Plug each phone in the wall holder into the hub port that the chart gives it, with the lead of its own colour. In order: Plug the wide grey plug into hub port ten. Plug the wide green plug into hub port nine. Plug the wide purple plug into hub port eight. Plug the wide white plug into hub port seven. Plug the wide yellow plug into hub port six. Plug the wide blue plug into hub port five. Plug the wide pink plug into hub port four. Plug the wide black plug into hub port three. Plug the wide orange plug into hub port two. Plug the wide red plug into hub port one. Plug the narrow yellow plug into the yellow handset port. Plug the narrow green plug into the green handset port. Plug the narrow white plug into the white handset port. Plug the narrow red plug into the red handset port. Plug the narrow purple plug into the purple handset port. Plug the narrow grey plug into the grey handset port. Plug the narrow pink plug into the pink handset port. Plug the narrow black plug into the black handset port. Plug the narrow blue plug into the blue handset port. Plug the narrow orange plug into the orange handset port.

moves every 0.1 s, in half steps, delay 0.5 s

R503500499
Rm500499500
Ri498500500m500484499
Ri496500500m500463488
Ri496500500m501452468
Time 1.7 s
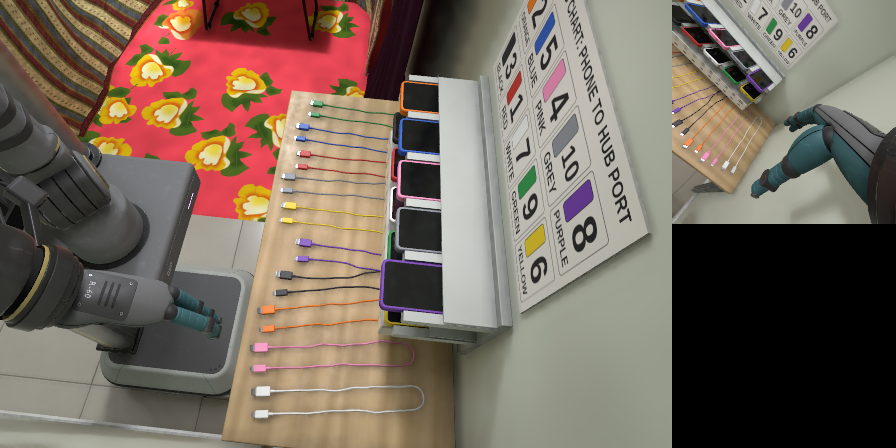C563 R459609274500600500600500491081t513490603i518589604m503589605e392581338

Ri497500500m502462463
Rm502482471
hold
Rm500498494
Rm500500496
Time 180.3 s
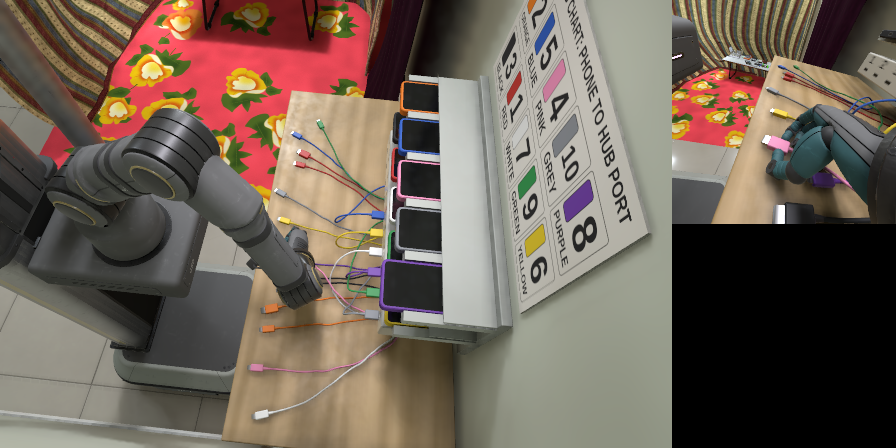C563 R477709341455586522542498591007t515524591i515551592m505536562e454603322

Ri501494498
Rm500500497
hold
hold
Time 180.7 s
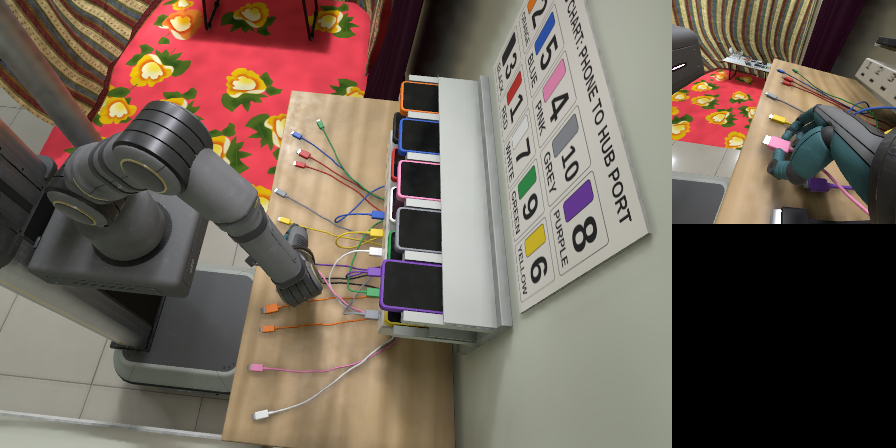C563 R477705341455586522542498591006t515525590i515551591m505536559e452601322

R503478499m500500498
R508454503500504500500
R517430506496520501500
R526422511492538499500
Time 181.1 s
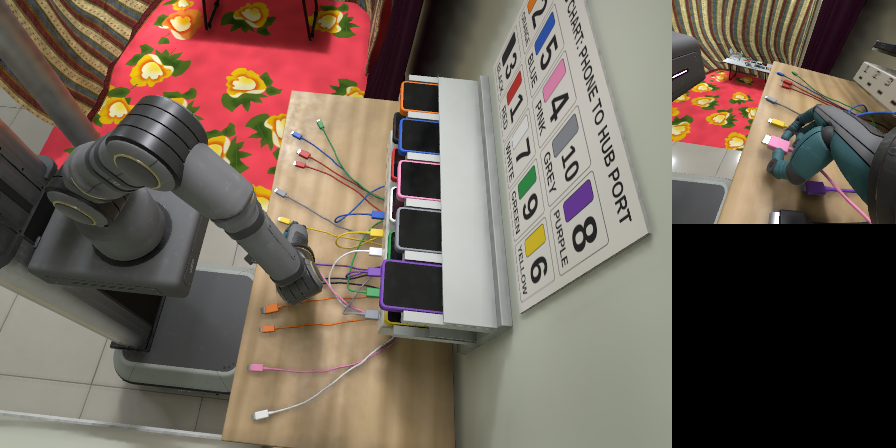C563 R477704341455586522542498591006t515525590i515551592m505536556e451600323

R533426514487554502500m500501499
R539438516485562501500t501506498i501493497
R541452516486566504500t501507497i501492496
R541464516486568504500t501509496i502491495
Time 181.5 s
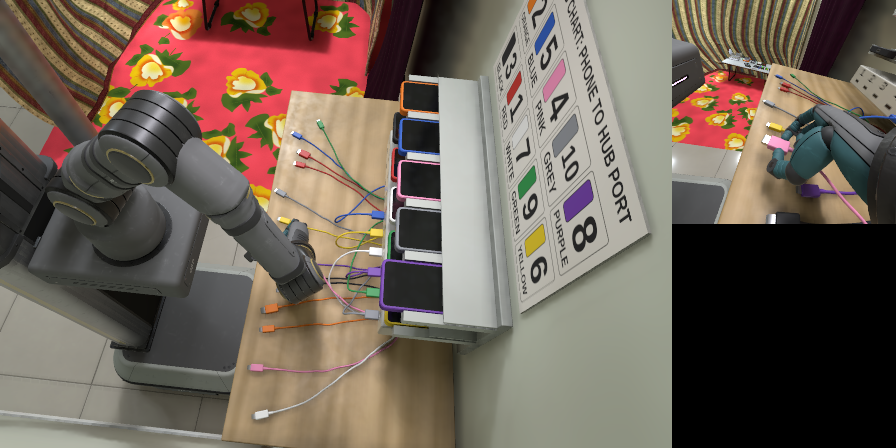C563 R478699341455586523543498590006t515525590i515551592m505536554e449598323

R540474518488570504500t501510496i502490495
R538480517490570505500t501511495i502489494
R538486517494570506500
R537490517496570507500t501512495
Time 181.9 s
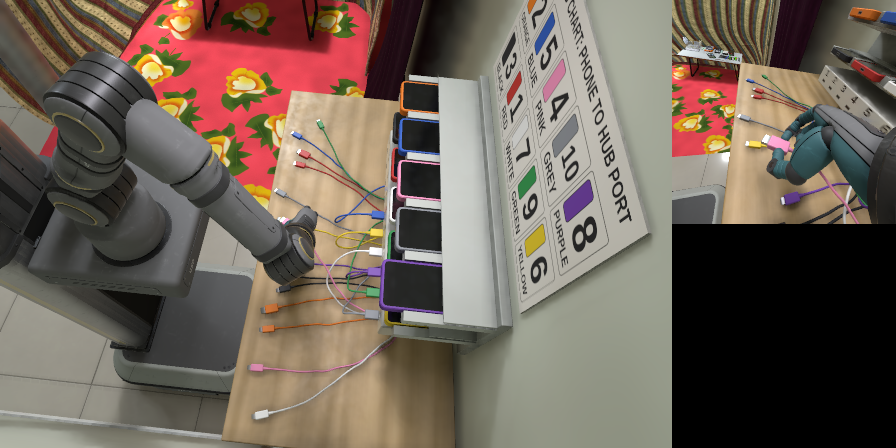C563 R484688343462588528567505574006t515525590i515550592m505537553e438590328

R537494517496570505500
R535494516497570503500
R533496516499570502500
R532498517502570501500
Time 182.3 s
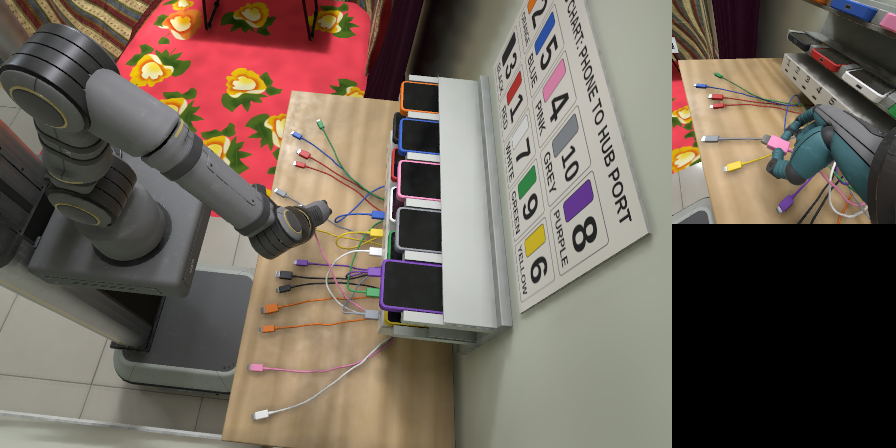C563 R491684346472589536590512541006t516525590i515550592m505537553e429585332

R532498517503570499500
R530500517503570499500
R530498517504570495500
R530498517503570492500
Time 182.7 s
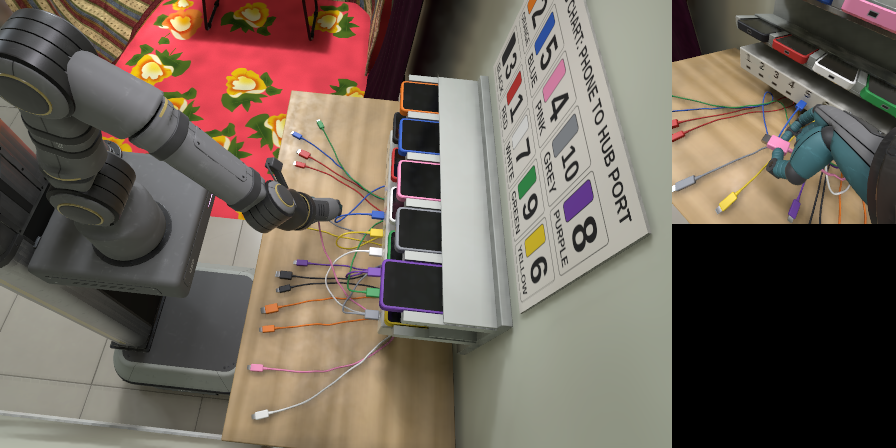C563 R497683349485589542599515502006t516525591i515550592m505537553e424583334

R528500518503570492500
R525500519501570490500e516506527
R525502519501570490500
R525502519500568487500
